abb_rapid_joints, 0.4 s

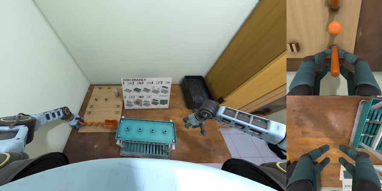R joints 32 74 -68 120 -122 68 134, 334 -299 209, 0 0 -100, -9 100 0, 22, tips 19 -19 131, 19 19 131, -19 19 131, -19 -19 131. L joints 44 54 -103 42 115 -37 -20, 366 536 44, 0 0 -100, -100 -3 0, 12, tips 19 15 131, 19 -13 132, -19 -8 132, -19 6 132. Torso joints 866. Base. Camera 124 3 835, 57 2 -82, 3 -100 0
T_ROB_R: MoveAbsJ [31.5,74.3,-67.7,120.4,-121.5,68.4,134.2], vmax, fine, tool0;
T_ROB_R: g_MoveTo 21.8;
T_ROB_R: Set_thumb [18.6,-19.0,131.1];
T_ROB_R: Set_index [18.6,18.9,130.9];
T_ROB_R: Set_middle [-18.6,19.2,130.9];
T_ROB_R: Set_ring [-18.6,-18.9,130.8];
T_ROB_L: MoveAbsJ [44.2,54.2,-102.7,42.0,115.0,-37.5,-19.7], vmax, fine, tool0;
T_ROB_L: g_MoveTo 12.3;
T_ROB_L: Set_thumb [18.6,15.1,131.4];
T_ROB_L: Set_index [18.6,-13.4,131.8];
T_ROB_L: Set_middle [-18.6,-8.0,131.8];
T_ROB_L: Set_ring [-18.6,5.9,131.9];
Set_torso [865.9];
Set_base [0.0,0.0,0.0];

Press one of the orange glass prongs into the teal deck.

T_ROB_R: MoveAbsJ [31.5,74.3,-67.7,120.5,-121.5,68.4,134.2], vmax, fine, tool0;
T_ROB_R: g_MoveTo 21.9;
T_ROB_R: Set_thumb [18.6,-19.0,130.3];
T_ROB_R: Set_index [18.6,19.6,130.9];
T_ROB_R: Set_middle [-18.6,19.4,130.9];
T_ROB_R: Set_ring [-18.6,-19.7,130.8];
T_ROB_L: MoveAbsJ [46.8,57.9,-104.3,48.2,111.9,-37.3,-15.8], vmax, fine, tool0;
T_ROB_L: g_MoveTo 0.0;
T_ROB_L: Set_thumb [18.5,-3.8,122.4];
T_ROB_L: Set_index [18.6,16.2,116.1];
T_ROB_L: Set_middle [-18.6,17.0,115.8];
T_ROB_L: Set_ring [-18.6,-21.8,114.0];
Set_base [0.0,0.1,0.0];
